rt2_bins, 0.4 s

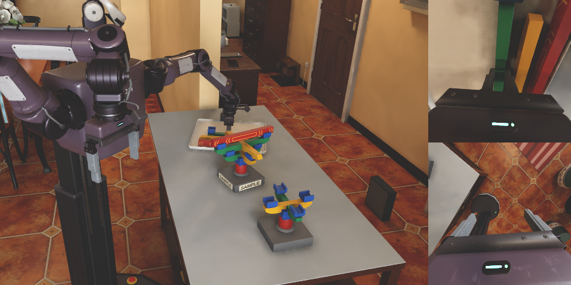R 409 -305 496, 0 1 -100, 0 -100 -1, 110. L 83 793 31, 0 0 -100, 45 -89 0, 21. Base. Camera 1013 -880 977, -46 76 -46, 85 53 2

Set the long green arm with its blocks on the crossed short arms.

0 128 128 128 128 128 128 0 135 129 154 129 127 122 254 128 128 128
